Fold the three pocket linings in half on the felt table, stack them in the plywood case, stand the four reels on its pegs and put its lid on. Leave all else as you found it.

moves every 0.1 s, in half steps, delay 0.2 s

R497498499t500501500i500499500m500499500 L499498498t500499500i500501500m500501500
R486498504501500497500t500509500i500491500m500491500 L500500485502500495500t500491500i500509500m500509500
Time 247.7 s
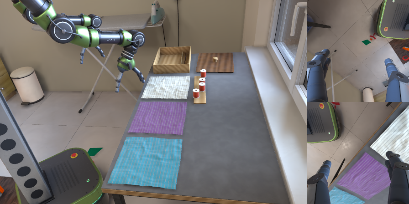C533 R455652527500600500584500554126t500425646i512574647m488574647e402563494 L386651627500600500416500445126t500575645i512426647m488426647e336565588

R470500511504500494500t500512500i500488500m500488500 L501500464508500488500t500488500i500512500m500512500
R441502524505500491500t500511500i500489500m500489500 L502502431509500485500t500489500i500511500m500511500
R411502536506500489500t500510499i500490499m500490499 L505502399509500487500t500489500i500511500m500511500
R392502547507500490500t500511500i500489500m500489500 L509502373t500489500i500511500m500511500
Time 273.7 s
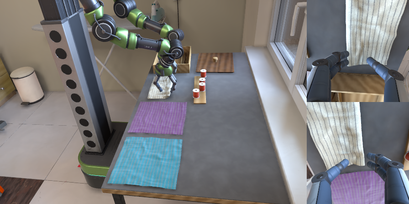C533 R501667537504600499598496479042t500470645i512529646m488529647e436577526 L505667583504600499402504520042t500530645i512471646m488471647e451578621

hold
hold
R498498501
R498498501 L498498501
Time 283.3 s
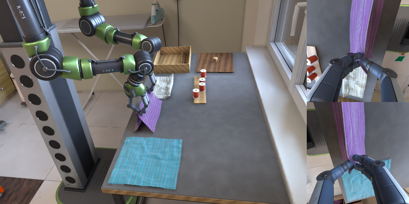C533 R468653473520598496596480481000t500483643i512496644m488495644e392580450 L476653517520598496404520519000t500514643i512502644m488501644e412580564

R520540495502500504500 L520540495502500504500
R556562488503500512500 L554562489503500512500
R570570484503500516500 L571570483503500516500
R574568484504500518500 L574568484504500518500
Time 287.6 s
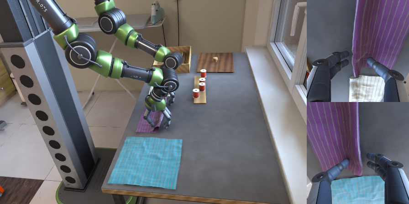C533 R489673469504600500598496481042t500470645i512529647m488529647e429574456 L497673514504600499402504519042t500530645i512471647m488471646e444575546

R493452499 L495452504
R489450500499500498500 L491450504499500498500
R489456500 L488458503
R490472502 L492472501
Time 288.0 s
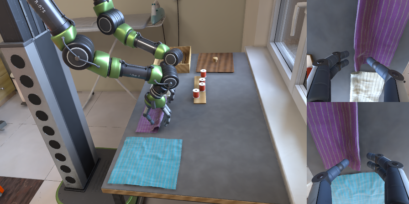C533 R489668469504600500598496481042t500470645i512529647m488529647e425575455 L497668514504600499402504519042t500530645i512471647m488471646e441577548

hold
hold
L498498501
hold
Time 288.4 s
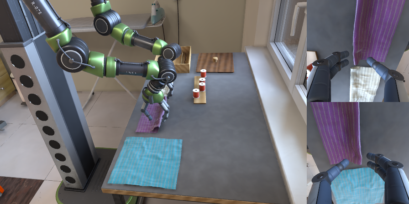C533 R487663469505600499598495481042t500470645i512529647m488529647e422576455 L496664514505600499402505519042t500530645i512471647m488471646e438577549

hold
hold
B500496500
B500486500
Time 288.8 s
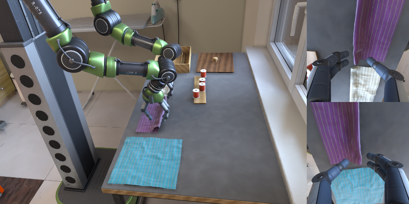C533 R487663469505600499598495481042t500470645i512529647m488529647e422576455 L496664514505600499402505519042t500530645i512471647m488471646e438577549

B500472501
B500460501
B501450501
B501443501
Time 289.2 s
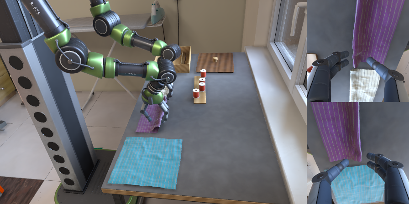C533 R486663463505600499598495481042t500470645i512529647m488529647e420576445 L494664508504600498402505519042t500530645i512471647m488471646e436577539

B501439501
B500437501
B500438501
B500441501
